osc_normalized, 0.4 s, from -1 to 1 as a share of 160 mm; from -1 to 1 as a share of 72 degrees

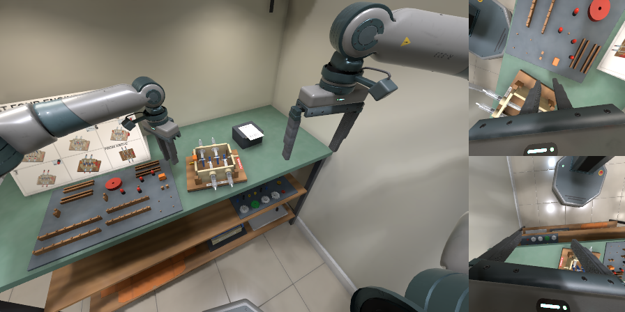R 431 -296 273, 0 0 -100, 0 100 0, 128. L 658 103 114, 0 0 -100, 73 68 0, 30. Base. Head -13 43. Camera 136 -20 580, 71 -17 -69, -23 -97 0

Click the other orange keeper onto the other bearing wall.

[-0.001, 0.003, 0.001, 0.000, 0.000, 0.000, -1.00, -0.018, 0.240, -0.183, -0.002, 0.001, -0.292, 0.53, 0.000, 0.000, 0.000, 0.000, 0.000]
